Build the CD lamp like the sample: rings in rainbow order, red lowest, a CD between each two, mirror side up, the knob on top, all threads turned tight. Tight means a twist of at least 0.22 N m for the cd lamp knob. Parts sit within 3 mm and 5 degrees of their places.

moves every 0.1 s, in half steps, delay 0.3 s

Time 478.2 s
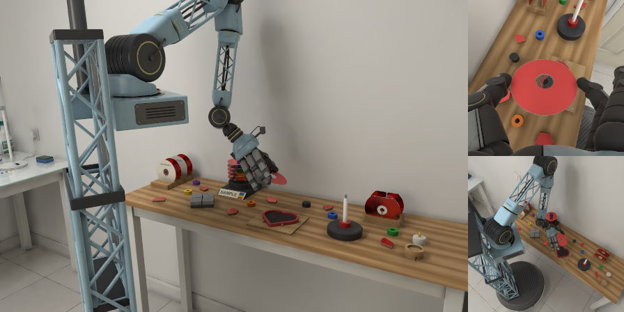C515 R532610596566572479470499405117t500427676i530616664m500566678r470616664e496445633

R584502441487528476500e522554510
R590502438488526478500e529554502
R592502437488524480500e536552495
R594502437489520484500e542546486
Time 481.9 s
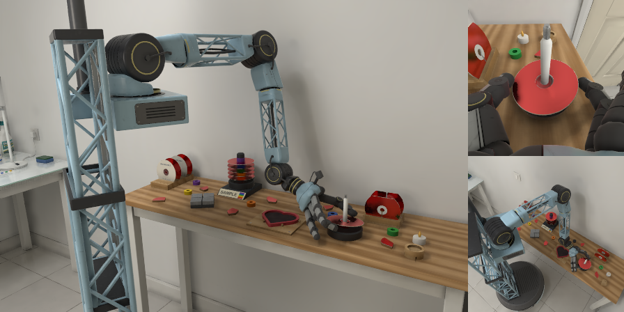C515 R586638556569540440434500425117t500429676i530624657m500569678r470624657e522499627

hold
hold
Rt500499500
hold
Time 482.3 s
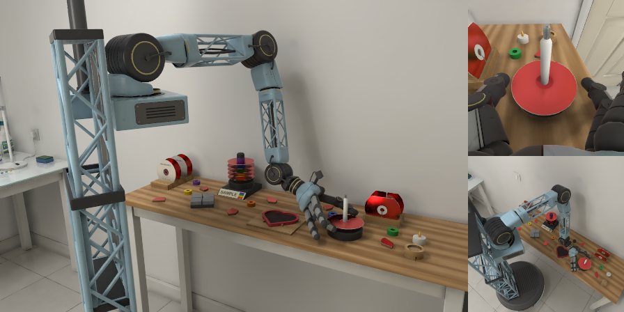C515 R586638556569540440434500425130t500422676i530624657m500576678r470624657e522499627

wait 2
Rt500503500
Rm500499500
Rt500506501i500497503m500493501r500497503
Rt500501500i500501500m500498499r500501500
R500498500t500502500i500500501m500498500r500500501
R500484500t500499500i500501499m500502499r500501499
R496466503m500502500
R486460513i500502498r500502498
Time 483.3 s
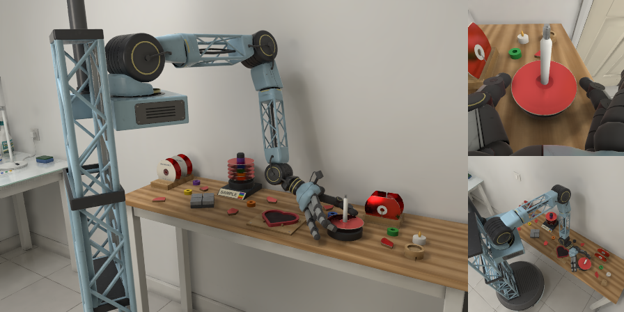C515 R586638556569540440434500425123t500425676i530623658m500572679r470623658e522499627

R470464526500498502500t500501500i500503497m500499500r500503497
R448474545505492507500t500505500i500503497m500494500r500503497
R431480562509488513500t500509500m500491500
R420486569512482518500t500511500m500489500
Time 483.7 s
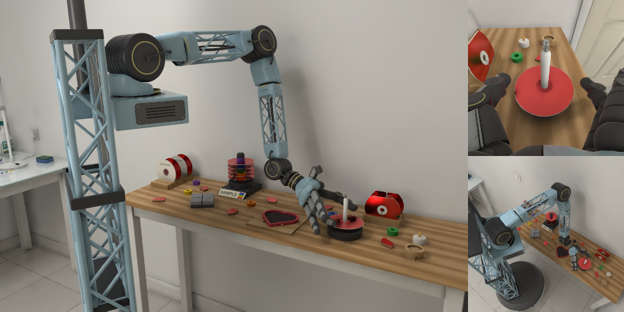C515 R585633557569540440434500425126t500424676i530622660m500574678r470622660e521493627

R419492573514478522500m500489500
R418494571515476524500t500506500m500489500e471436510
R418498571513474526500t500505500m500489500e476436505
R418500571514474528500t500506500m500489500e481442498
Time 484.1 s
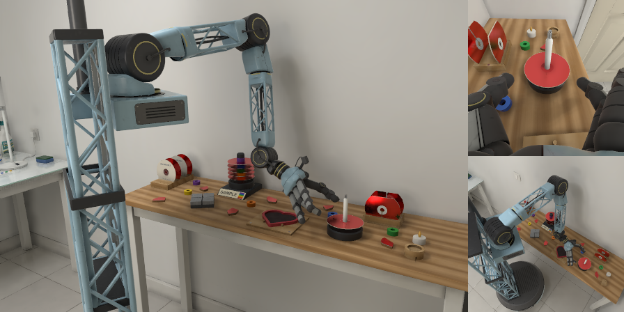C515 R572628569570549448441500420110t500432676i530621660m500565678r470621660e515482632

R420502573512474530500t500508500m500489500
R420502573510474531500t500509500m500489500
R420504573510474529500t500509500m500495500
R420506573508474529500t500509500m500495500
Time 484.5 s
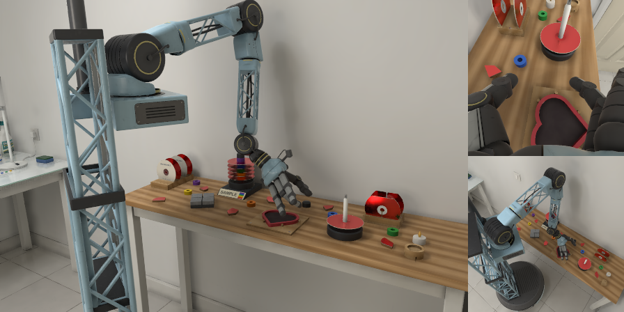C515 R555628585567566466456499410090t500438676i530621660m500552678r470621660e510469633

R422506572508474531500t500509500m500495500e488460490
R420508573506476531500t500510500m500496500e483464495
R421508575504476530500t500501500
R422508572503480524500t500504499i500502498m500492498r500502498
